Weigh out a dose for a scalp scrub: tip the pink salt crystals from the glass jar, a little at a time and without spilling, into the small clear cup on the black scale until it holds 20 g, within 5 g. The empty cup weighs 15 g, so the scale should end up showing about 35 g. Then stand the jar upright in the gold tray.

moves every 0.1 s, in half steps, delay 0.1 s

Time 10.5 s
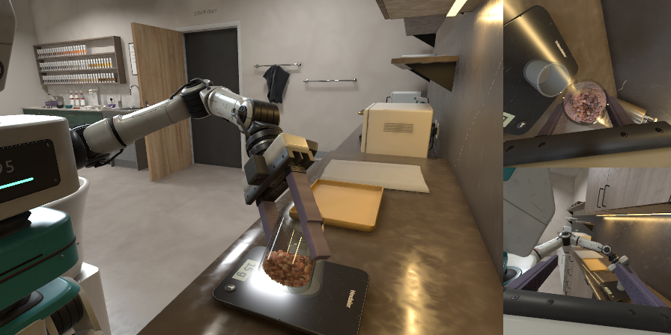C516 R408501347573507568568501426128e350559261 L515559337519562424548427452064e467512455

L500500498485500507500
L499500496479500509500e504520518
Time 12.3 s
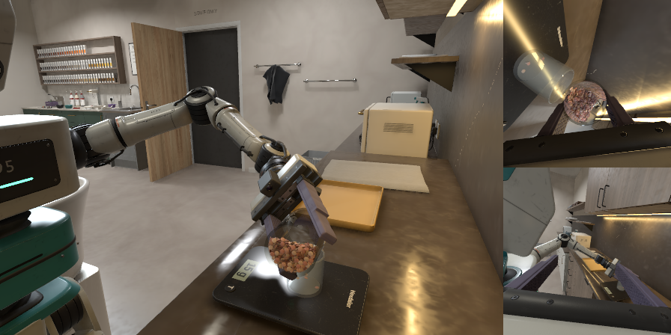C516 R408501347573507568568501426128e350559261 L517556339510522403564424489064e468517461

L496500493498500500500
L506498517
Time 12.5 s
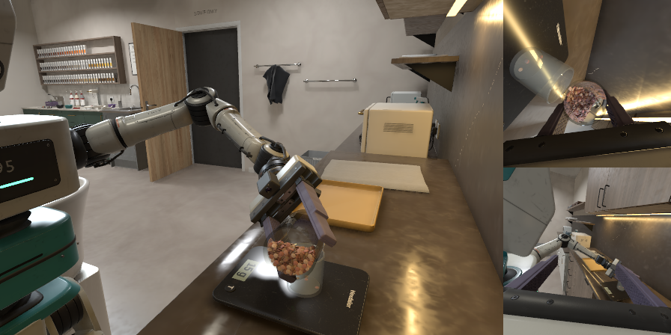C516 R408501347573507568568501426128e350559261 L516556336510522403564424490064e468518461

L502496508
L494496483498500500500e501492485
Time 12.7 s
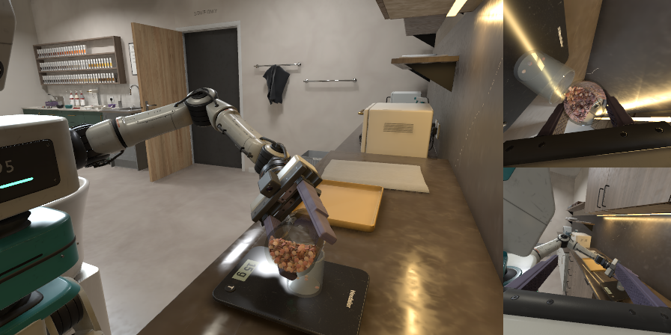C516 R408501347573507568568501426128e350559261 L517556339510521403564424491064e468518462

L496498493
L506498517498500500500
